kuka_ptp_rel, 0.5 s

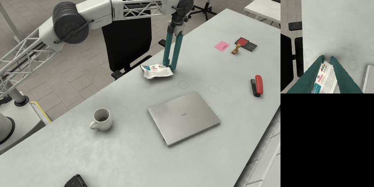R joints -67 55 38 1 84 -12, 509 1051 780, 1 5 -100, 98 -19 0, 35. Torso joints 185. Camera 943 306 1535, -41 45 -79, 70 71 4

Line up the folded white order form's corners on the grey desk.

PTP_REL {A1 0.03, A2 -0.01, A3 0.50, A4 0.00, A5 -0.48, A6 -0.04}
